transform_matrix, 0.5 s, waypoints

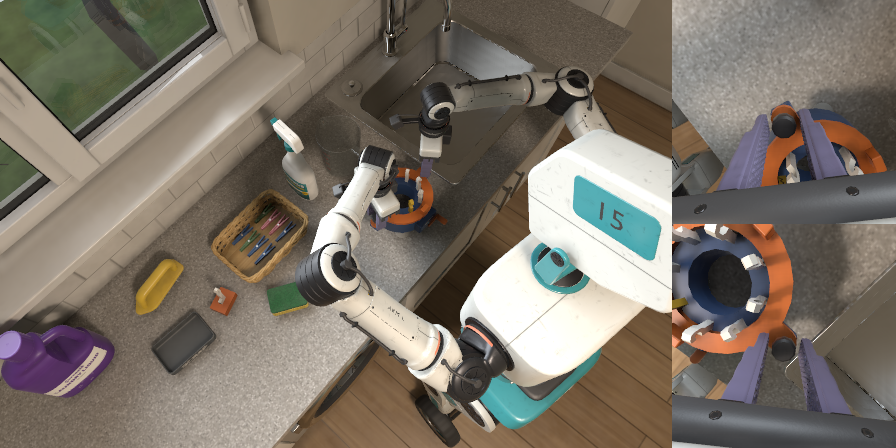R 479 -83 110, 0 0 -100, 71 -71 0, 35. L 444 110 110, 0 0 -100, 98 -18 0, 35. Base. Camera 39 439 1211, 37 -20 -91, -60 -79 -8
right matrix: 0.705 0.709 0.000 0.479 0.709 -0.705 0.003 -0.083 0.002 -0.002 -1.000 0.110; gripper: 0.035
left matrix: 0.179 0.984 0.004 0.444 0.984 -0.179 0.001 0.110 0.002 0.004 -1.000 0.110; gripper: 0.035
base: 0.000 0.000 0.000

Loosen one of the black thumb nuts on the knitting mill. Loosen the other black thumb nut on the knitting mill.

right matrix: 0.965 -0.264 -0.003 0.478 -0.264 -0.965 0.000 -0.083 -0.003 0.001 -1.000 0.109
left matrix: 0.930 0.366 0.001 0.443 0.366 -0.930 0.004 0.110 0.003 -0.003 -1.000 0.109
